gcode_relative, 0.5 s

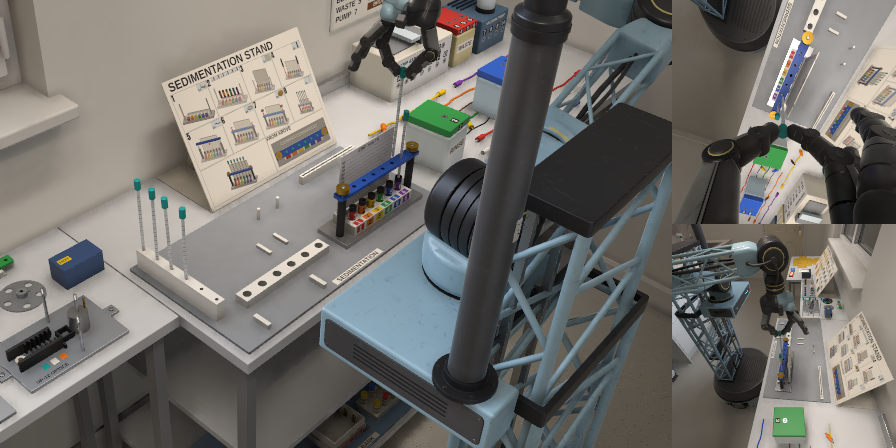R 487 -372 1137, 1 1 -100, 94 35 2, 7, tips 0 -17 175, 30 95 176, 0 13 177, -30 99 175. Camera -419 969 1952, 49 -63 -60, -76 -65 6

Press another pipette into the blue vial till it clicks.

G91 G1 X-0.8 Y1.9 Z-9.7 A0.0 B0.0 C0.0 S0.0
